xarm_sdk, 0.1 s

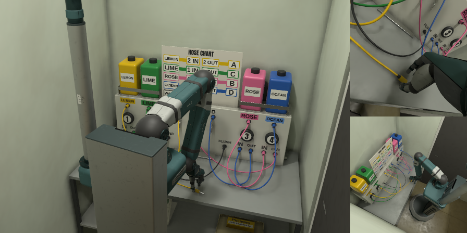R 405 -37 32, 0 -1 -100, 99 -14 0, 21, tips 15 22 124, 15 72 126, 6 43 74. Base. Camera -816 -519 1072, 80 39 -45, 45 -89 1
arm.set_servo_cartesian([405.1, -37.1, 32.4, 180.0, 0.4, 81.9])
arm.set_gripper_position(182)
arm.move_thumb(15.0, 22.1, 124.4)
arm.move_index(15.4, 72.0, 125.6)
arm.move_middle(6.2, 43.3, 74.0)
base.move(0.0, 0.0, 0.0)

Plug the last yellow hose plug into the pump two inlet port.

arm.set_servo_cartesian([405.3, -37.0, 18.7, 180.0, 0.2, 81.9])
arm.set_gripper_position(130)
arm.move_thumb(15.0, 26.0, 124.4)
arm.move_index(15.4, 66.1, 125.6)
arm.move_middle(6.2, 43.3, 74.2)
base.move(0.1, 0.0, 0.0)
